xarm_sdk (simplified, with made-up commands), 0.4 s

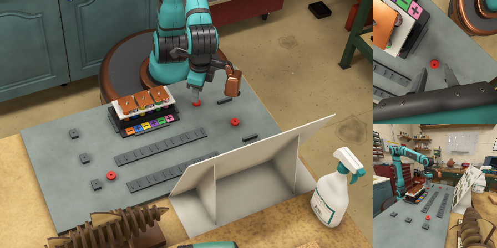R 598 -59 68, 0 0 -100, -86 51 0, 40. Base. Camera 1774 -478 1411, -61 20 -77, 26 96 5
arm.set_servo_cartesian([598.3, -58.6, 68.4, 179.8, 0.0, -120.7])
arm.set_gripper_position(307)
base.move(0.0, 0.0, 0.0)

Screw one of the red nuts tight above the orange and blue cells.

arm.set_servo_cartesian([598.2, -58.7, 40.9, 179.8, 0.0, -120.7])
base.move(-0.1, 0.0, 0.0)
